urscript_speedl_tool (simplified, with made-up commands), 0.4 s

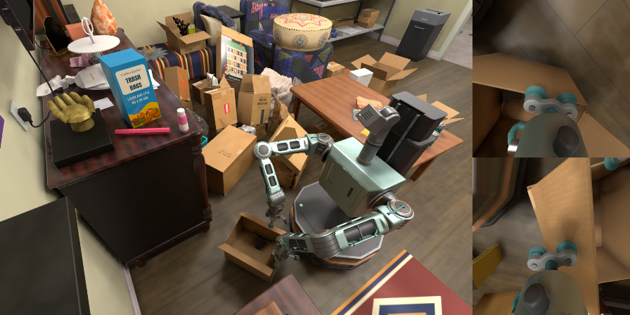R 225 1287 716, 2 100 1, -49 1 -87, 40. L 242 1375 511, -1 100 0, -49 -1 -87, 40. Camera 1566, 0 71 70, 100 0 0

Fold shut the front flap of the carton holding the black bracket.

right: speedl(in_tool([0.000, 0.048, 0.119, 0.00, 0.00, 0.00]), a=5)
right: rq_move(0)
left: speedl(in_tool([0.000, 0.000, 0.000, 0.00, 0.00, 0.00]), a=5)
left: rq_move(0)
